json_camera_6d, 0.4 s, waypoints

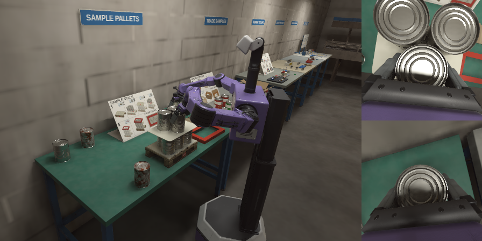R -63 -145 2133, -40 65 65, 67 -27 69, 89. L -18 -11 1418, -42 66 62, 62 -30 73, 94. Base. Camera 847, 6 -90 -42
{"right": {"position": [-0.063, -0.145, 2.133], "rotation": [-0.620, -0.714, 0.324, 0.672, -0.271, 0.689], "gripper": 0.089}, "left": {"position": [-0.018, -0.011, 1.418], "rotation": [-0.665, -0.691, 0.283, 0.618, -0.297, 0.728], "gripper": 0.094}, "base": [0.000, 0.000, 0.000]}

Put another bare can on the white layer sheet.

{"right": {"position": [-0.063, -0.152, 2.129], "rotation": [-0.620, -0.715, 0.324, 0.673, -0.271, 0.688], "gripper": 0.079}, "left": {"position": [-0.013, -0.018, 1.411], "rotation": [-0.667, -0.694, 0.271, 0.612, -0.303, 0.731], "gripper": 0.094}, "base": [0.000, 0.000, 0.001]}
